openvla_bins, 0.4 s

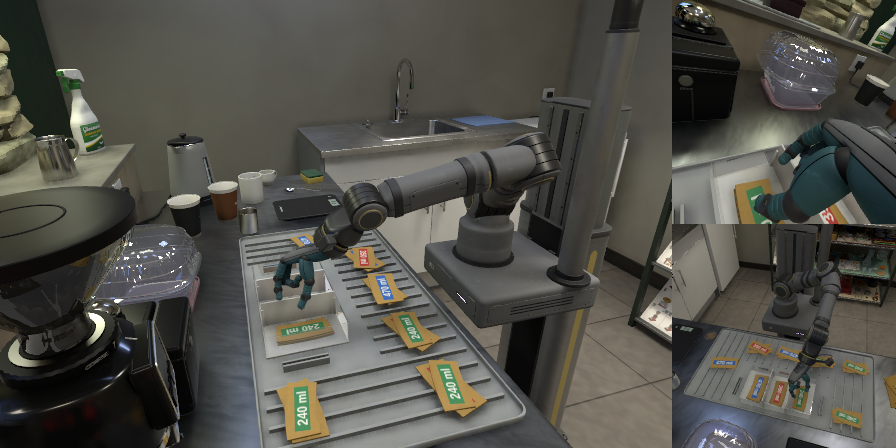R -82 134 750, -19 98 7, -82 -20 54, 24, tips 13 14 104, 13 65 105, 5 36 62. Base. Camera 509, -3 -92 -40

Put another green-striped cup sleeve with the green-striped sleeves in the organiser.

140 174 62 125 55 97 79 128 128 128 128 128 128 128 128 128 128 128 128
